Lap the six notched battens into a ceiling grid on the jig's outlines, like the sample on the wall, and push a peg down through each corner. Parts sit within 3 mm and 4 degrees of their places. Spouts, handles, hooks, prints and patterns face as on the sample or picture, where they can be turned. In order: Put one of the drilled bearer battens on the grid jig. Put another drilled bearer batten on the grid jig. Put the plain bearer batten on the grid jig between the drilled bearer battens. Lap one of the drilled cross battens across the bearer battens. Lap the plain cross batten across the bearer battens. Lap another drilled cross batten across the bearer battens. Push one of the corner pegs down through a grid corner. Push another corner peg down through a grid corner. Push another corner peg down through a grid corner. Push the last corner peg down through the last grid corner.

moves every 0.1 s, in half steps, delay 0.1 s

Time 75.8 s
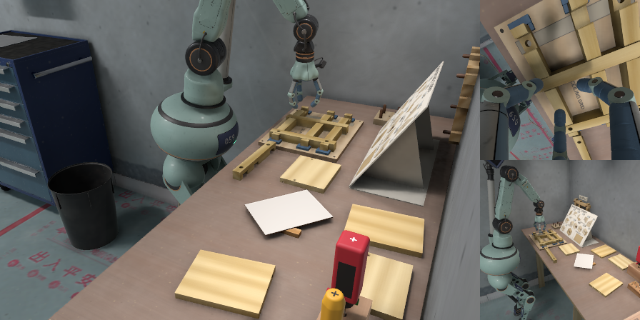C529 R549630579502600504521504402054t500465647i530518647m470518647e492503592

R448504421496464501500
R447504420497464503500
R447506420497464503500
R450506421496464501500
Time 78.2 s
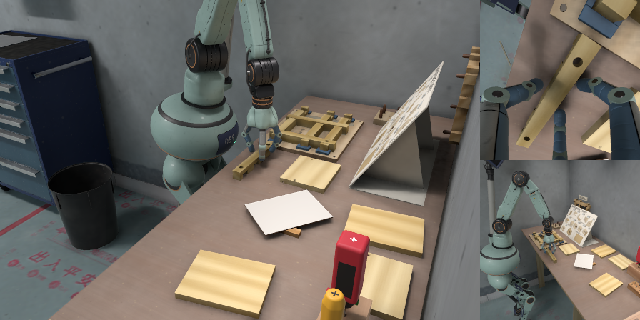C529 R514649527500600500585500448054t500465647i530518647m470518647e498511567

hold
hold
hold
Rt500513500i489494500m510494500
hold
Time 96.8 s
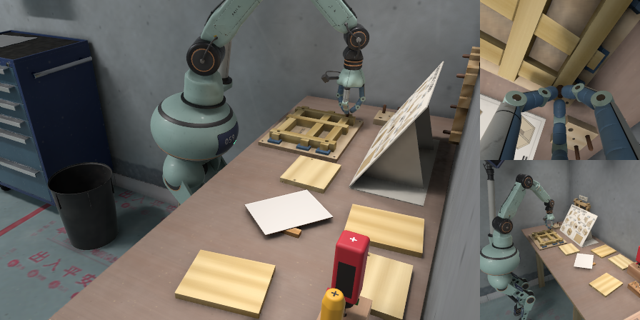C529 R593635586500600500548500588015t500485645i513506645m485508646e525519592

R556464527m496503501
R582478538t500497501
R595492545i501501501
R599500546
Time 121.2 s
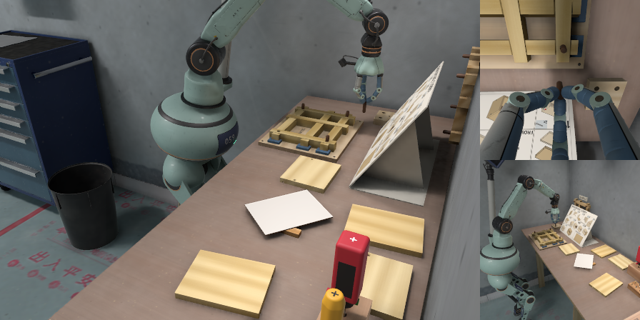C529 R599625576501600500586499552005t500490646i510505646m491505646e525519589

R402500472
R402500472
R402498472
R400498473
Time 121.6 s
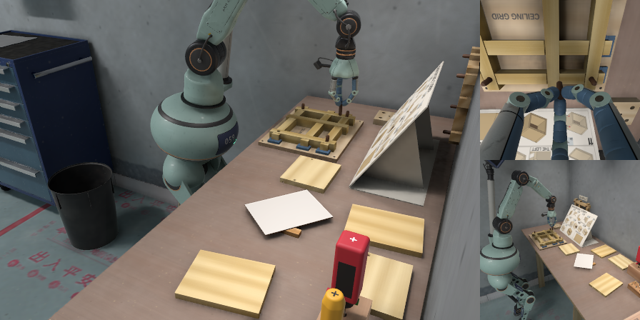C529 R577625570501600500586499552005t500490646i510505646m491505646e510510588

R402500472
R405500474i482491489m517489489
R400500473
R400502473
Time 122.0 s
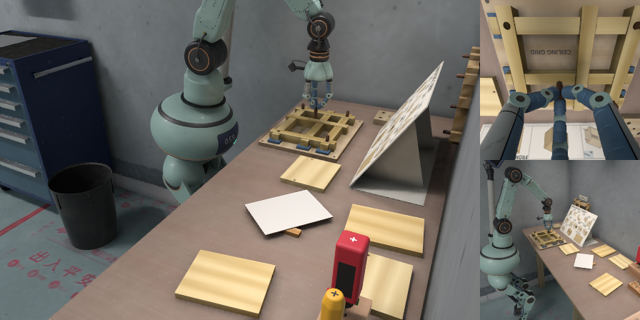C529 R555625564501600500586499552005t500490646i510506646m490505646e496504590

R400504473
R411506474
R422510477
R441514482
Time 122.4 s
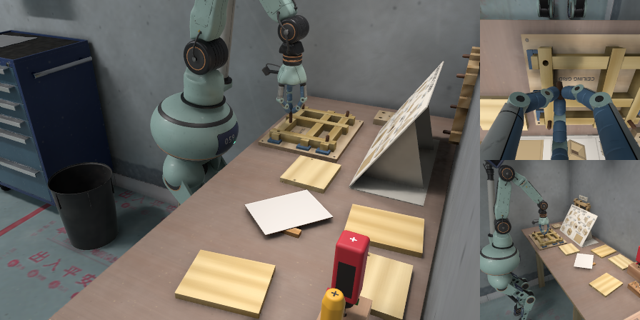C529 R535627559501600500586499552005t500490646i510506646m490505646e486501593

R463516488
R480514495
hold
hold
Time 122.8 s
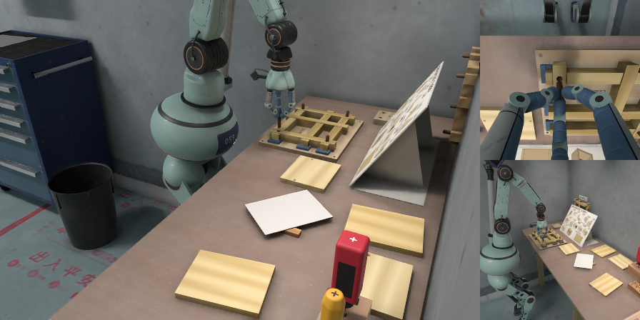C529 R529630557500600500586500552005t500490646i510506646m490505646e486501593

hold
R501508498505500503500
R501518496510500505500
R501518498
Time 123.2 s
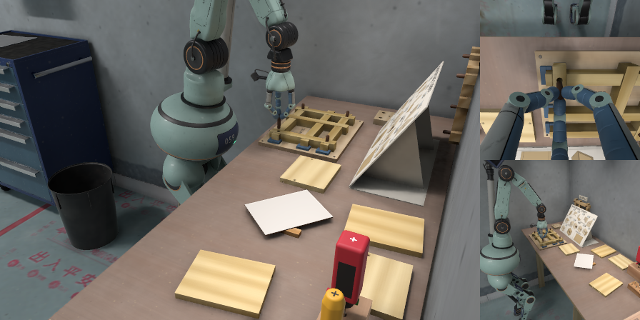C529 R529631557498600504586500552005t500490646i510506646m490505646e489502590

R502514499502500501500
R500510500
R500508500
hold
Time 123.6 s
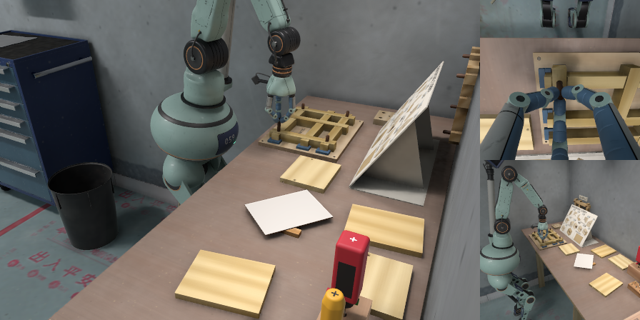C529 R530633557498600505586500552005t500491646i510506646m490505646e491503589

R500506500
hold
hold
R498516501t500519488i475487481m524486481
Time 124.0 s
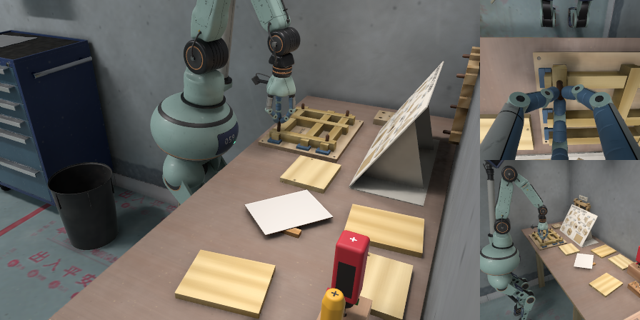C529 R530634557498600505586500552005t500491646i510506646m490505646e491503589

R498528501t500520487i474486479m526485479
R498534501i473486479m526485480
R498538501i475485481m527485480
R497540503
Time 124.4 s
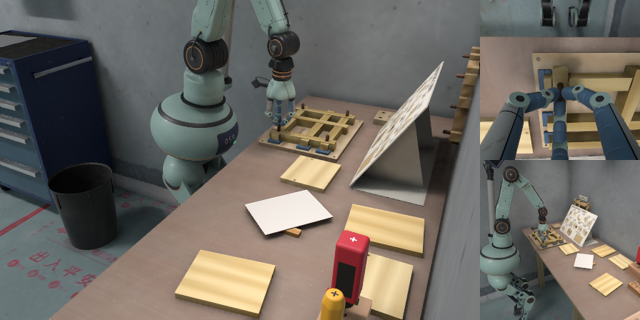C529 R530637556498600504586499552004t500491645i509506645m491505645e494504586

R497540503
R499534502
R499526502
hold
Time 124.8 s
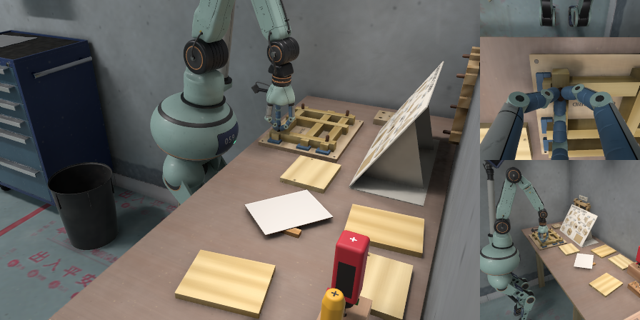C529 R530641557498600504586499552004t500491645i509505645m491505645e496505584

hold
R497512503t500510495i486492492m514492492
R497502503t500501500i499500500m501500500
R497500503t500498500i502501500m499501500
R499496502t500496500i503502500m497502500
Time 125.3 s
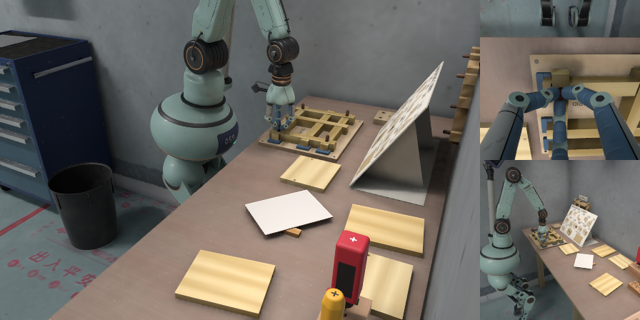C529 R529640557498600505586499552007t500490646i510506645m489506646e495505585

R499480502t500489500i509505500m492505500
R499462502t500477501i520511501m479512500
R499440502t500477501i519511501m480512500
R497424503m486508501
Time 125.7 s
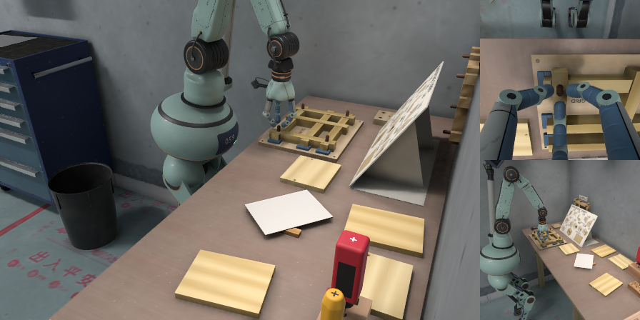C529 R529634557498600505586500552039t500472646i523513646m476514646e489502590

R488414510m495503500
R476414517
R461444530
R452478537
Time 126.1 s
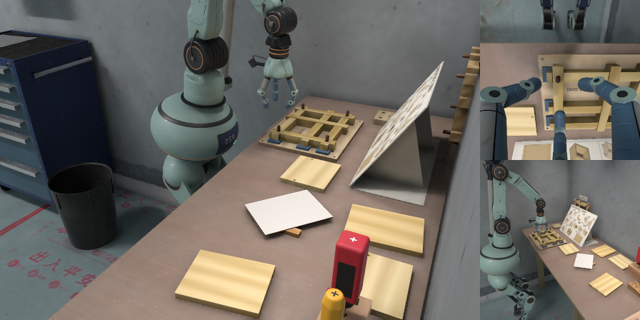C529 R525616560498600504586499552059t500462646i532519646m468519646e473499603

R461500530
R476510519
R490508509
hold
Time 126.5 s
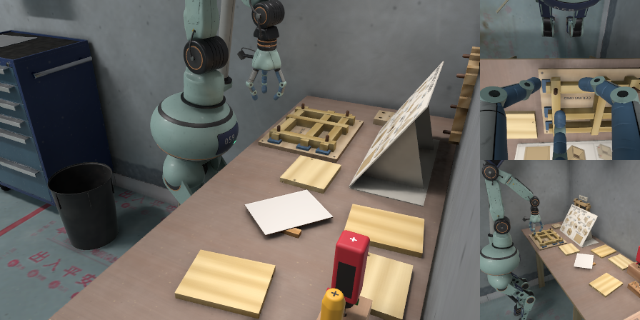C529 R518616566498600505586500552059t500462646i532519646m468519646e468499607

hold
hold
hold
hold
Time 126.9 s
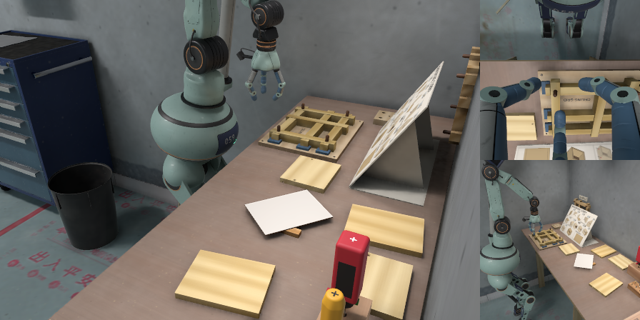C529 R518616566498600505586500552059t500462646i532519646m468519646e468499607

hold
hold
hold
hold
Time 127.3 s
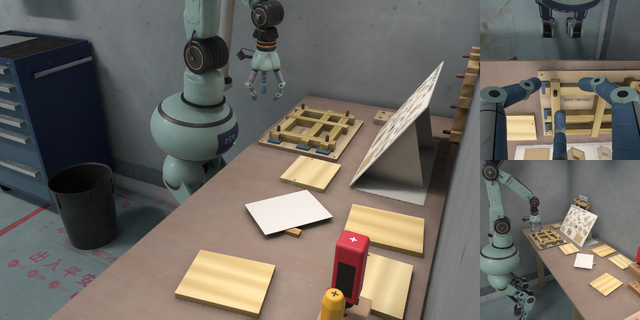C529 R518616566498600505586500552059t500462646i532519646m468519646e468499607

done
